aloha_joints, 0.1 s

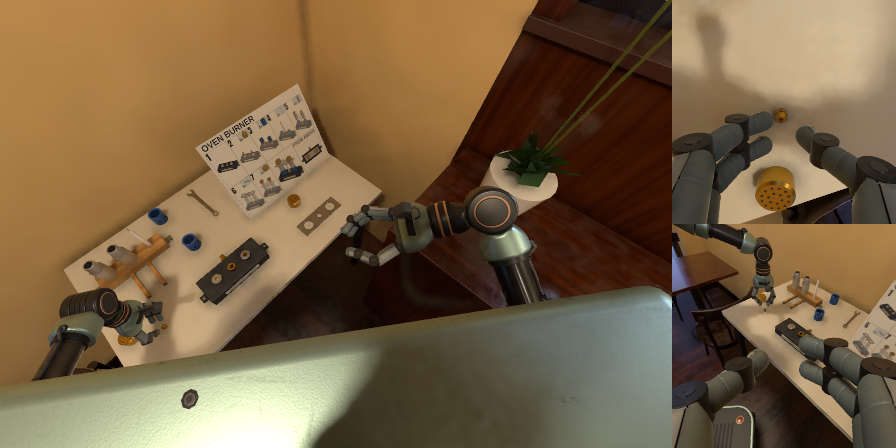R joints -14 21 136 78 -84 29, 334 -72 401, 11 88 -46, 99 -7 11, 24, tips 0 -21 145, 12 20 146, -12 20 146. L joints -15 38 82 40 -68 5, 313 481 53, 0 0 -100, -98 -18 0, 18, tips 0 18 145, 12 -17 147, -12 -17 147. Torso joints 930. Base. Head -8 61. Camera 117 -9 874, 48 -7 -88, -15 -99 0
[-0.269, 0.661, 1.424, 0.691, -1.190, 0.089, 0.14, 0.000, 0.018, 0.145, 0.012, -0.017, 0.147, -0.012, -0.017, 0.147, -0.249, 0.368, 2.376, 1.354, -1.469, 0.512, 0.19, 0.000, -0.021, 0.145, 0.012, 0.020, 0.146, -0.012, 0.020, 0.146, 0.930, 0.000, 0.000, 0.000, -0.146, 1.067]

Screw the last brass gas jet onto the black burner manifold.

[-0.261, 0.649, 1.407, 0.681, -1.184, 0.074, 0.14, 0.000, 0.018, 0.145, 0.012, -0.017, 0.147, -0.012, -0.017, 0.147, -0.249, 0.368, 2.376, 1.354, -1.469, 0.513, 0.19, 0.000, -0.021, 0.145, 0.012, 0.020, 0.146, -0.012, 0.020, 0.146, 0.930, 0.000, 0.000, 0.000, -0.146, 1.067]
